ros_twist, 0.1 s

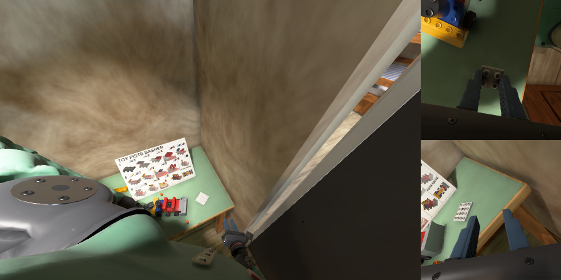R 367 43 75, 74 55 -39, 37 -81 -45, 35. L 161 437 117, -1 0 -100, -77 -64 1, 25. Base. Head 25 45. Camera 125 38 916, 64 30 -71, 42 -91 0

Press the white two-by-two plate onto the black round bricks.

right_twist: {linear: {x: 0.005, y: 0.001, z: -0.003}, angular: {x: 0.00, y: 0.00, z: 0.00}}
right_gripper: {position: 0.035}
left_twist: {linear: {x: 0.233, y: 0.014, z: 0.067}, angular: {x: 0.05, y: -0.05, z: -0.45}}
left_gripper: {position: 0.001}
cmd_vel: {linear: {x: 0.000, y: 0.000}, angular: {z: 0.00}}
head: {pan: 0.00, tilt: 0.00}
